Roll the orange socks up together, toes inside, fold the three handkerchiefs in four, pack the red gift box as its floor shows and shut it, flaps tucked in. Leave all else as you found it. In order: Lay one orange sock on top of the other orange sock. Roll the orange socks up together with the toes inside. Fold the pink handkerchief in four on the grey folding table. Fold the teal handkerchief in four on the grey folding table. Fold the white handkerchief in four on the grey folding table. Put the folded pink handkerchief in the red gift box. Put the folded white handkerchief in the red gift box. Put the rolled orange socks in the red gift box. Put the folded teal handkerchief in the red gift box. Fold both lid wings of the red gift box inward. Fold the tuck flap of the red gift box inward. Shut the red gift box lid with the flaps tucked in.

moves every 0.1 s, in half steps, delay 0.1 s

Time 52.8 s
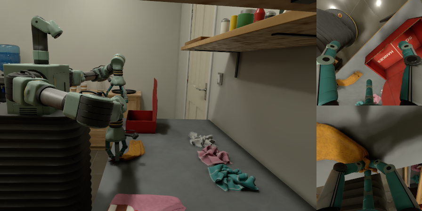C512 R455606473500600500432500427006t500484643i509501647m492500646e452536404 L438560591500600500520500598142t500582647i571459647m429459647e398526643

R502478504493502508500
R504470505489502510500
R506464508486502513500
R510464511482502517500
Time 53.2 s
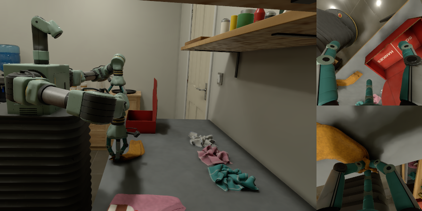C512 R456604474497600497431495428006t500484643i509501647m492500646e453534406 L438560591500600500520500598142t500582647i571459647m429459647e398526643

R510464513479500521500
R514466516475500523500
R517470518474500525500
R518474520474500525500
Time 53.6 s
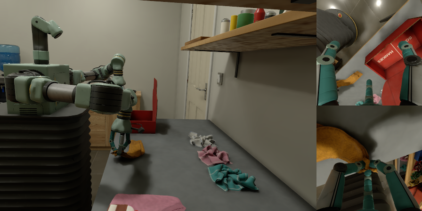C512 R458598475485598485432479430005t500484643i509501647m492500646e457528414 L438560591500600500520500598142t500582647i571459647m429459647e398526643

R518478520473500526500
R518484520473500526500
R518488520473500526500
R518494520473500526500
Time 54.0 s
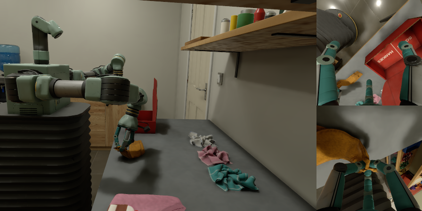C512 R460595478471591471437459434005t500485643i509501647m492500646e462524427 L438560591500600500520500598142t500582647i571459647m429459647e398526643

R518500520473500526500
R517506518473500526500
R517510518473500524500
R516514519475500523500
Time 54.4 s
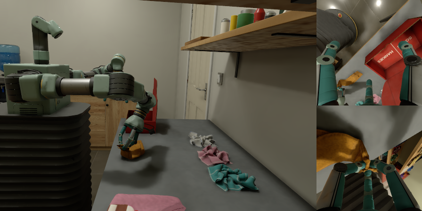C512 R463595481459581458444441442005t500485643i509501647m492500646e464522442 L438560591500600500520500598142t500582647i571459647m429459647e398526643

R515516517477500522500
R510516513482500517500
R509512509486500513500
R504508505491500509500
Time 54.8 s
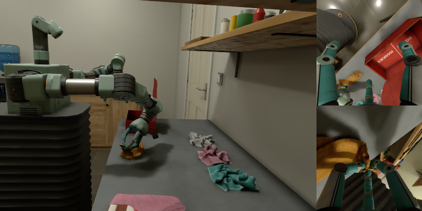C512 R465597484451571449451429449005t500485643i509501647m492500646e464524457 L438560591500600500520500598142t500582647i571459647m429459647e398525643

hold
hold
hold
hold
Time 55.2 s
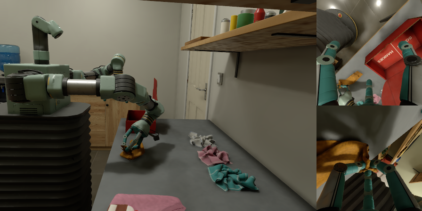C512 R466598484448567447454425452005t500485643i509501647m492500646e463526462 L438560591500600500520500598142t500582647i571459647m429459647e398525643

hold
R497498499
R501500502
R502502504
R505504506
R506506508
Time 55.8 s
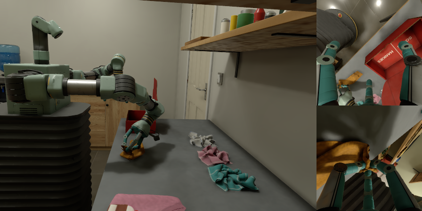C512 R467599485448567447454425452005t500485643i509501647m492500646e463526463 L438560591500600500520500598142t500582647i571459647m429459647e398525643

R509508509
R509508509501500497500
R508508507
R504506505
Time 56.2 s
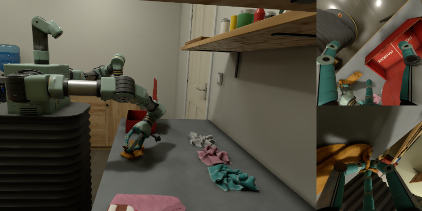C512 R468600487448567447453426452005t500485643i509501647m492500646e463528466 L438560591500600500520500598142t500582647i571459647m429459647e398526643

R502504504
hold
hold
R499498498
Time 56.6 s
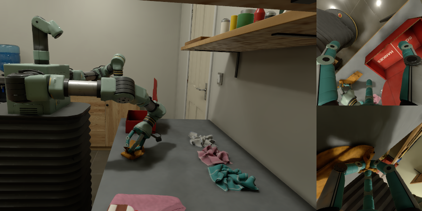C512 R469601488449567447453426452005t500485643i509501647m492500646e462528468 L438560591500600500520500598142t500582647i571459647m429459647e398525643

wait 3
R497496499i471487478
R498494501t500507497i480493486m520493486
R501490502501498497500t500496501i500504496m500504496
R502488504503498496500t500488504i514512500m486513500
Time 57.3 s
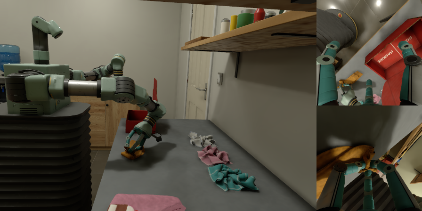C512 R469601488449567447453426452005t500485643i509501647m492500646e462528468 L438560591500600500520500598142t500582647i571459647m429459647e398525643

R504488505505498496500t500487504i516513501m483514501
R507488506506500495500t500490503i516511502m483512502
R508490507t500497501i507505501m492505501
R509490509506500495500i502501500m498501500
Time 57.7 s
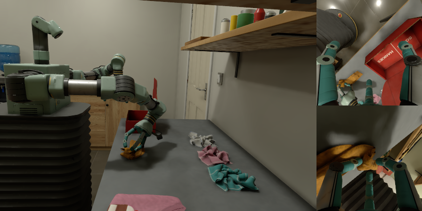C512 R471600489451570448452428450041t500472647i524514647m476514647e462527468 L438560591500600500520500598142t500582647i571459647m429459647e398525643

R510492511506500495500t500501499m501499500
R510492511506500493500i499499500
R509490509507500492500
R506488508509500491500
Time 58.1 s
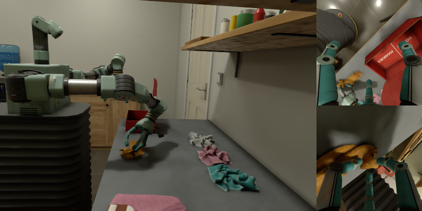C512 R473599491453573450450431448040t500472646i525514647m475514647e462526468 L438560591500600500520500598142t500582647i571459647m429459647e398525643

R505484506511500490500
R504482505512500488500
R501480502514500487500
R501478502514500487500
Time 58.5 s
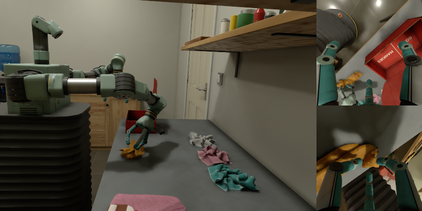C512 R474597492456577454447436445040t500472646i524514647m476514647e463524466 L438560591500600500520500598142t500582647i571459647m429459647e398525643

R500478500516500486500
R500478500514500487500
R499478498516500486500
R497478499514500487500
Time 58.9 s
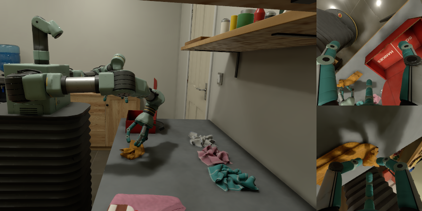C512 R474594493463584460442445440040t500472646i524514647m476514647e464521459 L438560591500600500520500598142t500582647i571459647m429459647e398525643

R497478499514500487500
R497480499512500488500
R497482499511500490500
R496486497508500494500
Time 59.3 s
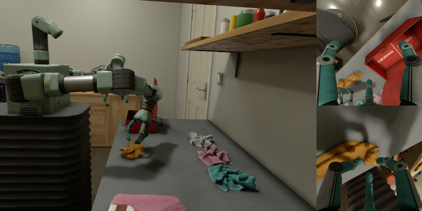C512 R475591493469589466439454436040t500472646i524514647m476514647e464519453 L438560591500600500520500598142t500582647i571459647m429459647e398526643

hold
hold
R498496496502500499500
hold
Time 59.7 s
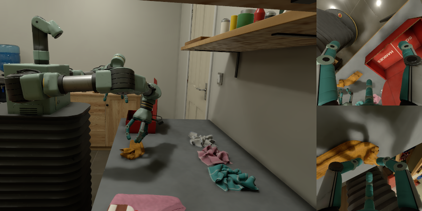C512 R475590493470590469438457435040t500472646i524514647m476514647e464518450 L438560591500600500520500598142t500582647i571459647m429459647e398526643

hold
R497498499
hold
hold
B496503500
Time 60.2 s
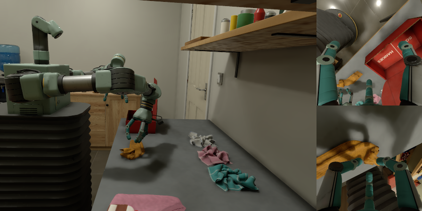C512 R475590493471590469438457435040t500472646i524514647m476514647e464518449 L438560591500600500520500598142t500582647i571459647m429459647e398526643

B487510501
B476519501
B470523502
B474520502
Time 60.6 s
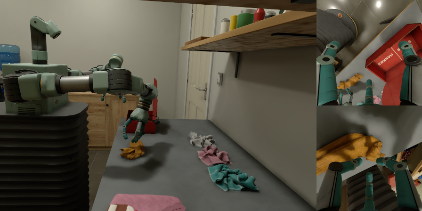C512 R468591498470590469438457434040t500472646i524514647m476514647e459518453 L432560595500600500519500598142t500582647i571459647m429459647e392525647

B485511501
hold
hold
hold
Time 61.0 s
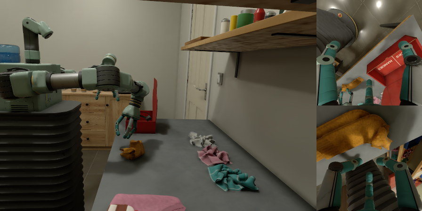C512 R460589504471591468438457434040t500472646i524514647m476514647e451518459 L423560601501600499519500598142t500582647i571459647m429459647e385526651

hold
hold
hold
hold
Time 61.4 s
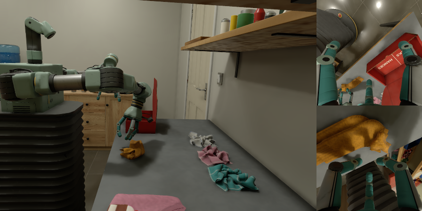C512 R462590502471590469438457434040t500472646i524514647m476514647e452518458 L425560599500600500519500598142t500582647i571459647m429459647e385525651

hold
hold
hold
hold
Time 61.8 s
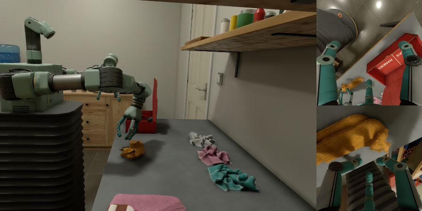C512 R462590502471590469438457434040t500472646i524514647m476514647e451518458 L425560599500600500519500598142t500582647i571459647m429459647e385526651

hold
R496496491505500496500
R495494480509500491500
R493492466516500486500
